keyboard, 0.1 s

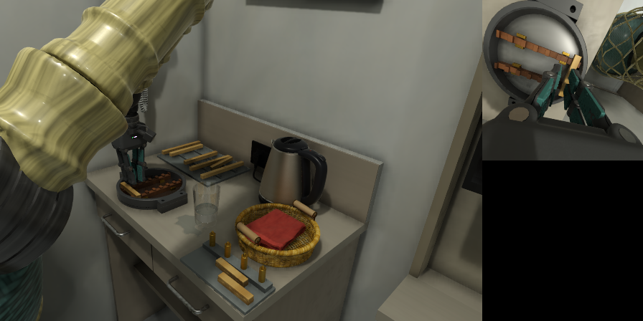R -277 454 862, 5 100 -4, -67 0 -75, 16. Base. Camera 528, 2 42 91, 100 -5 0

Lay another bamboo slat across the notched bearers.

> d17 r1 w17 q7
